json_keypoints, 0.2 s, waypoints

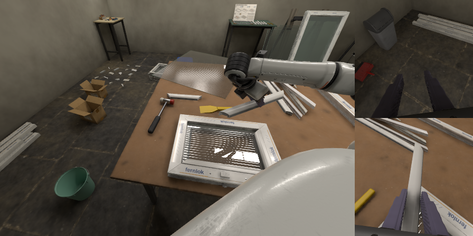R 365 -563 214, -7 -71 -71, -99 10 0, 29. L 370 740 115, 1 71 -70, 100 -1 1, 44. Base. Head -30 45. Camera 141 -41 565, 62 -36 -70, -50 -86 0
{"right": {"points": [373.1, -478.5, 299.1, 388.9, -565.6, 214.5, 340.4, -560.6, 214.4]}, "left": {"points": [368.7, 654.0, 198.8, 401.7, 739.3, 114.9, 338.0, 739.7, 114.4]}, "base": [0.0, 0.0, 0.000], "head": [-0.527, 0.779]}

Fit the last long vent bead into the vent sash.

{"right": {"points": [379.9, -472.8, 291.1, 378.6, -558.5, 206.5, 358.4, -555.7, 206.4]}, "left": {"points": [368.6, 653.9, 199.0, 401.7, 739.1, 114.9, 338.0, 739.5, 114.4]}, "base": [0.1, 0.0, 0.000]}
